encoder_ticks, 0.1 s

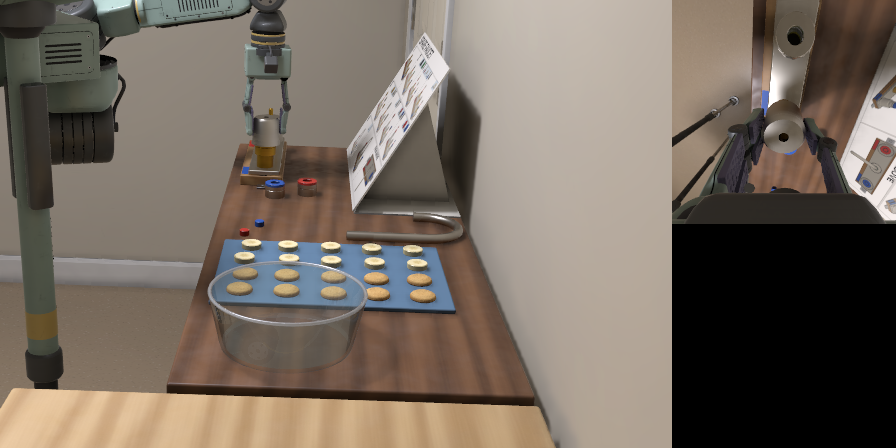R joints -71 105 73 109 70 101 78, 652 106 114, 0 0 -100, 87 -49 0, 49. Torso joints 618. Base. Camera -377 -1419 558, 59 74 -33, 79 -61 5
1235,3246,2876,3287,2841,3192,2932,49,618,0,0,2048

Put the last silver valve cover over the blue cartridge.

1232,3226,2899,3308,2864,3172,2926,43,618,0,0,2048
